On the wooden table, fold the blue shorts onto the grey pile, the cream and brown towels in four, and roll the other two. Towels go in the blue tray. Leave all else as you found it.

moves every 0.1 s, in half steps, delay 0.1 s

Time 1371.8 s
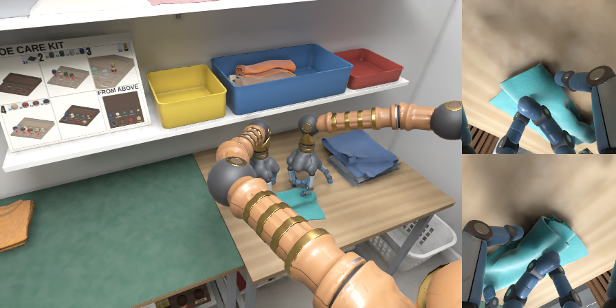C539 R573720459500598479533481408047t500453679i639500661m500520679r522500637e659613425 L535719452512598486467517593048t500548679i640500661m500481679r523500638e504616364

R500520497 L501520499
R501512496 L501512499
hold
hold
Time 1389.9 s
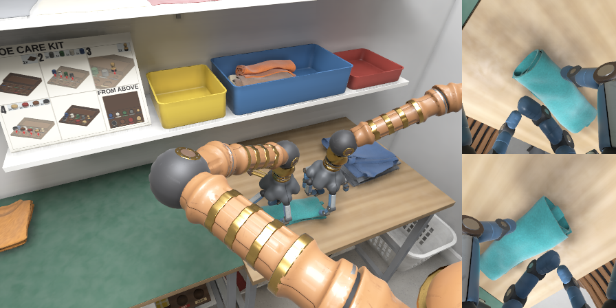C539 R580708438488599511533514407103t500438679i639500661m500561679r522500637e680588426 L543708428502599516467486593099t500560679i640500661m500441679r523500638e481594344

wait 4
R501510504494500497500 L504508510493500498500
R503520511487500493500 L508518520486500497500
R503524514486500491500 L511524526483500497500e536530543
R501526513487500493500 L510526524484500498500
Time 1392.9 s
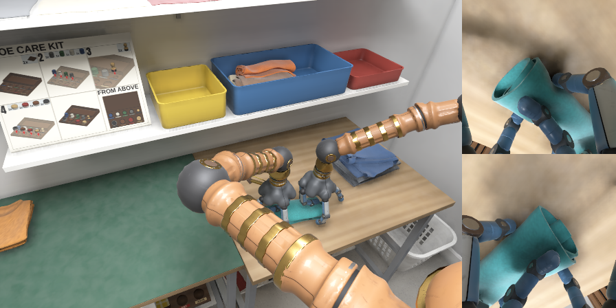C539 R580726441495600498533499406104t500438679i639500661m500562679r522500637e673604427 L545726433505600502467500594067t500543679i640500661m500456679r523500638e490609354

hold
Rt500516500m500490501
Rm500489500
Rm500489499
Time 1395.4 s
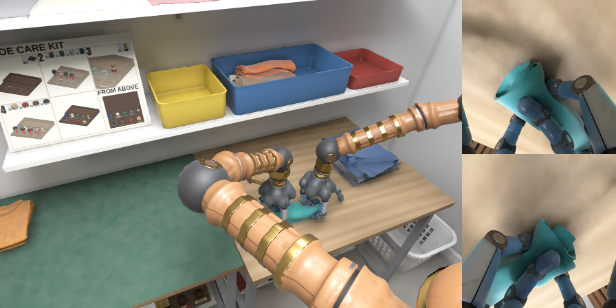C539 R580726441495600498533499406038t500475679i639500661m499533681r523500637e673604427 L545726433505600502467500594037t500527680i640500661m500471681r523500637e490609354

Rt500501500
hold
hold
Lt500490501m500507500
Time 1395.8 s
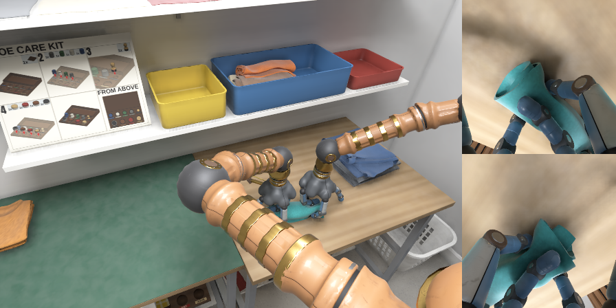C539 R580726441495600497533499406035t500474680i639500661m499529680r523500637e673604427 L545726433505600502467500594037t500527680i640500661m500471681r523500637e490609354

hold
Lt500490500m500507500
Lt500487497m500507500
hold
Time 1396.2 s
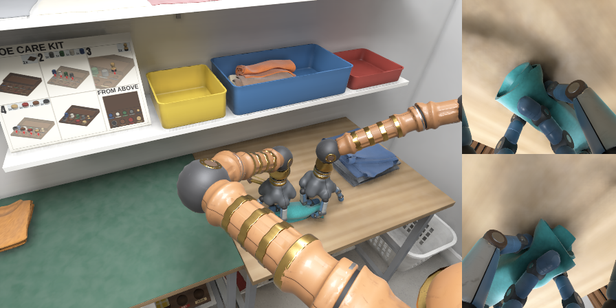C539 R580726441495600498533499406035t500474680i639500661m499528680r523500637e673604427 L545726433505600502467500594031t500522682i640500661m500471683r523500637e490608354

Lm500507500
hold
Lm499507499
Lm499509498
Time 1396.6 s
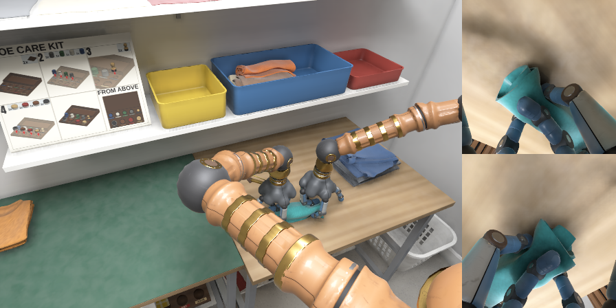C539 R580726441495600498533499406034t500474680i639500661m499528680r523500637e673604427 L545725433505600501467500594024t500516682i640500661m500472685r523499637e490608354

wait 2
Rt500510500m501493500
hold
Rt500510500
Rt500513498m501493500
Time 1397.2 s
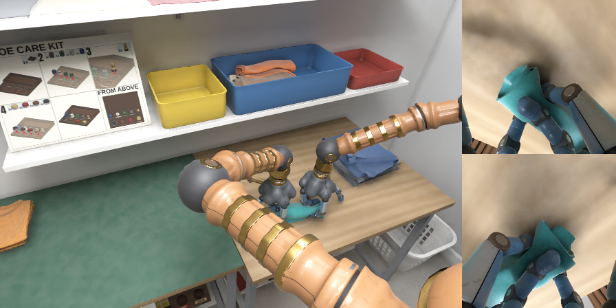C539 R580726441495600498533499406029t500477682i639500661m499526681r523500637e673604427 L545725433505600501467501594024t500516682i640500661m500473686r523500637e490608354

Rt500511497m501493499
Rt500514495m501493500
Rt500509496
Rt500507497m501492499
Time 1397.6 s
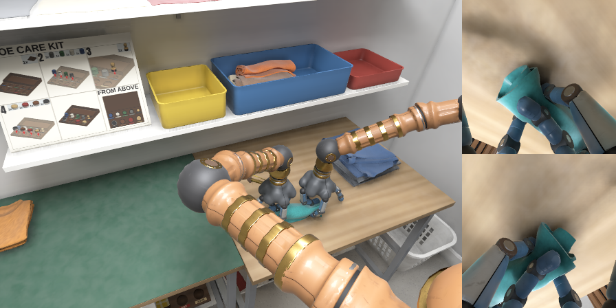C539 R580726441495600498533499406020t500485682i639500661m499524682r523500637e673604427 L545725433505600501467501594024t500516682i640500661m500473686r523500637e490608354

Rt500505497m502493499
hold
Rm503492499
Rm504491498
hold
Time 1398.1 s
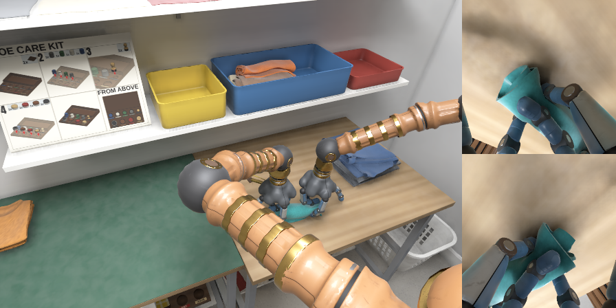C539 R580725441495600497533499406018t500484682i639500661m499522684r523500637e673604427 L545725433505600501467501594024t500516682i640500661m500473686r523500637e490608354

R503502500 L500504500
R501498501 L500500500
R501496501 L501498499
R501494499 L500496497m499509497
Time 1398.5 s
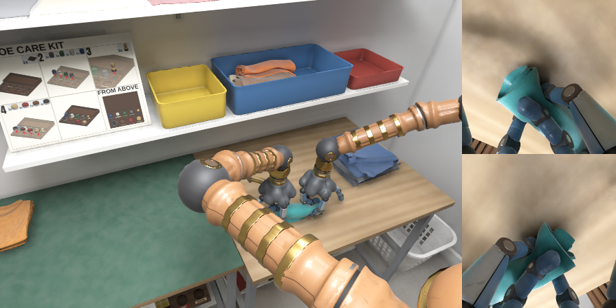C539 R580725441496600497533499406018t500484682i639500661m500522685r523500637e673603427 L545725433505600501467501594024t500516682i640500661m500473686r523500637e490608354

R503496497504500501500
hold
R501498499500500500500
hold
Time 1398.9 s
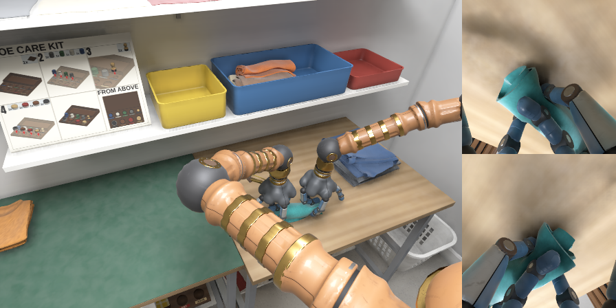C539 R580725441495600499533500406018t500484682i639500661m500522685r523500637e674603427 L545725433505600501467500594024t500516682i640500661m500473686r523500637e490608353

hold
Lt500492496m500505498
Lm500516494
hold
hold
Lm500516493
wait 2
L501498499m500516493
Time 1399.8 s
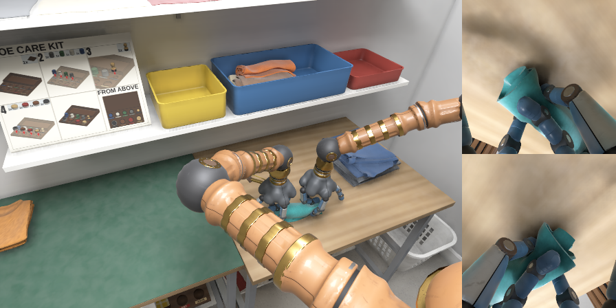C539 R580725441495600498533500406018t500484682i639500661m500522685r523500637e674603427 L545725433505600502467500594021t500515681i640500661m500475685r523500637e490608353

hold
hold
Rt500509496m501493497
Rm500486494
Rm500488495
hold
Rm500488495
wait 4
R501480499504500501500 L500482497504500501500
R501464499506500503500 L501464496506500503500e494472494
R501456499508500503500 L502456493507500502500m500516493e494466497
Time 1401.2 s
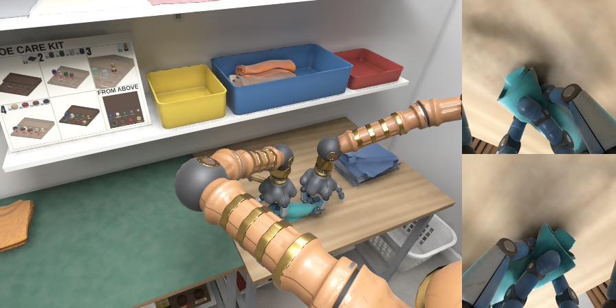C539 R580722441494600500533502406016t500485682i639500661m499521684r523500637e674601427 L545722433504600503467498594020t500515681i640500661m500475685r523500637e489607353

R503458497508500503500m501489495 L502458493507500502500e493476496
R501460499506500503500e503488500 L503460494506500503500e493480493
R500456503506500503500e504472499 L501456499506500503500m500516493e496474493
R501462499507500502500m501489495 L501462496506500503500e494476491
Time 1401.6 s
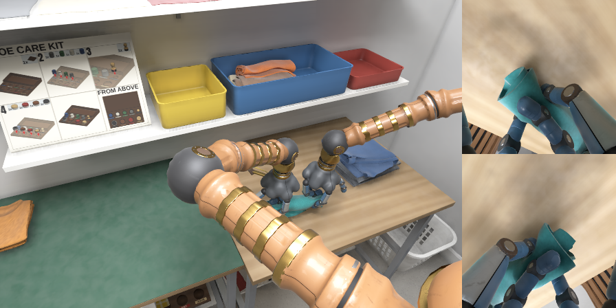C539 R580713441492600505533507406016t500485682i639500661m499520684r523500637e677594427 L545713432502600509467493594020t500515681i640500661m500476685r523500637e487598351

R501458499507500502500 L501458496507500502500e493472490
R501458499506500503500 L503458494507500502500
R500460500506500503500 L501460496506500503500
R501478499m501489495 L501478496
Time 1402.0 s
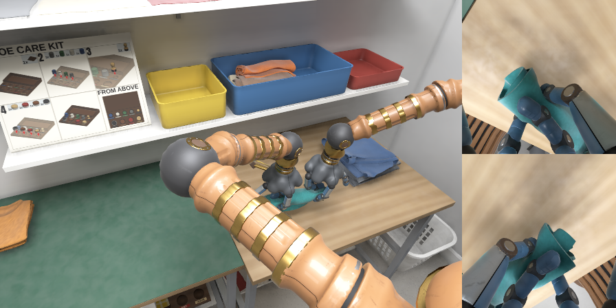C539 R580704442491599510533513406016t500485682i639500661m499520684r523500637e679586426 L546704432501599514467487594020t500515681i640500661m500476685r523500637e485591348

Lm500516493
hold
hold
Rm501488494
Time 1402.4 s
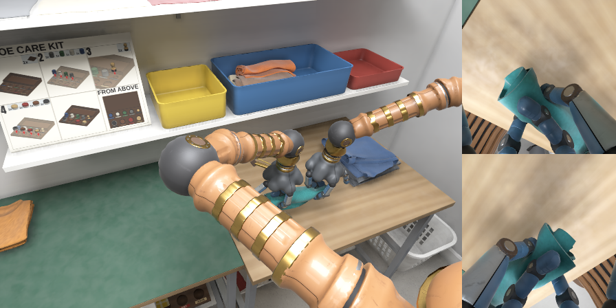C539 R580702442490599511533513406016t500485682i639500661m499520684r523500637e680584426 L546702432500599514467487594020t500515681i640500661m500476685r523500637e485590348

Lt500490495i494500504
Li486500509
Li485500510
R501498499 Li485500509
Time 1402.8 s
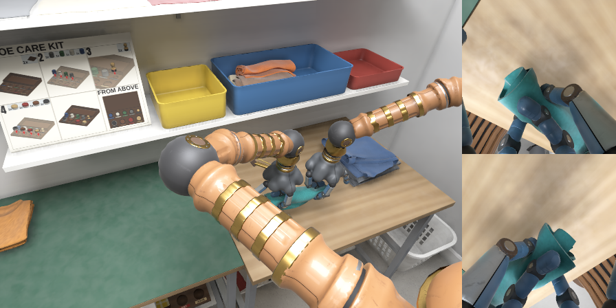C539 R580702442490599511533513406015t500485682i639500661m499520683r523500637e680584426 L546702432500599514467487594020t500515681i631500667m500476685r523500637e485590348

Li484500508
Li484500507
Li486500506
Li489500504
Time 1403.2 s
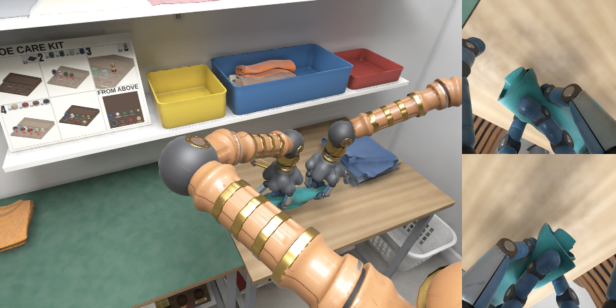C539 R580702442490599511533513406015t500485682i639500661m499520683r523500637e680584426 L546702432500599514467487594020t500515681i612500676m500476685r523500637e485590348

Li492500502
Li494500501
Li495500500
Li495500500
Li495500500
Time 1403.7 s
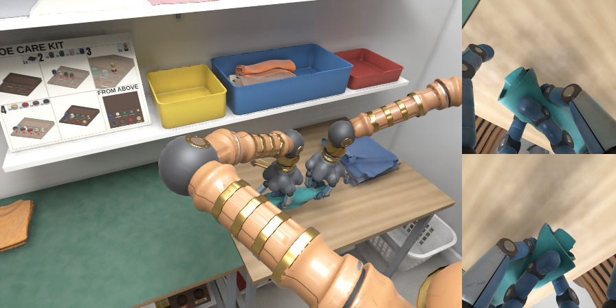C539 R580702442490599511533514406015t500485682i639500661m499520683r523500637e680584426 L546702432500599514467487594020t500515681i601500679m500476685r523500637e485590348

Rt500510495i489500508m501486494 Li495500500
Ri485500510 Li495500500
Ri485500510 Li495500500
Ri484500508m501487494 Li495500500
Ri484500508
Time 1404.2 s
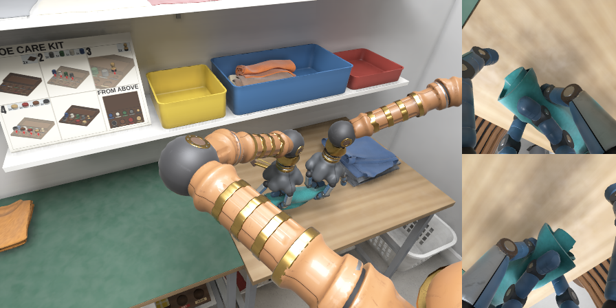C539 R580702442490599511533513406015t500485681i626500670m499520683r523500637e680584426 L546702432500599514467487594020t500515681i594500679m500476685r523500637e485590348

Ri484500507
Ri487500505
hold
Ri494500501
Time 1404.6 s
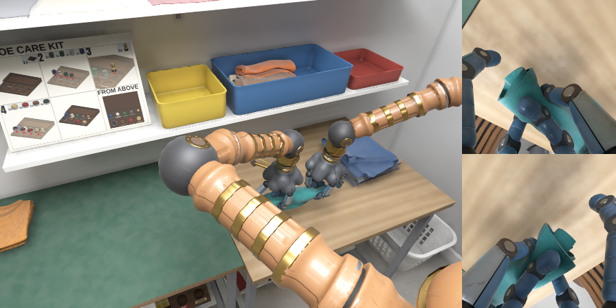C539 R580702442490599511533513406015t500485681i608500678m499520683r523500637e680584426 L546702432500599514467487594020t500515681i591500679m500476685r523500637e485590348

Ri495500500
Ri495500500
Ri495500500
Ri495500500
R503482500503500500500i495500500 L503482500503500500500
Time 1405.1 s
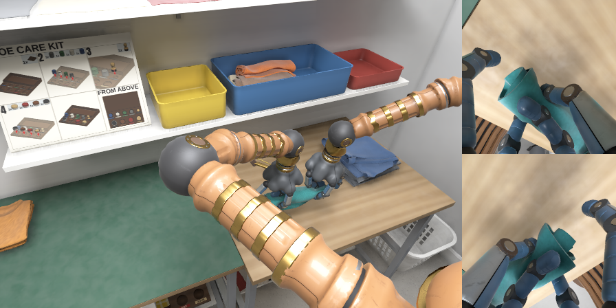C539 R580702442490599511533513406015t500485681i598500679m499520683r523500637e680584426 L546702432500599514467487594020t500515681i590500679m500476685r523500637e485590348

R506448509507500502500i495500500e509468494 L507448504507500502500
R507422513508498503500i495500500e517454492 L508422509508500503500
R510416513508498503500i495500500e520452489 L511416509508500503500
R508418514508500503500e519454487 L511418509508500503500
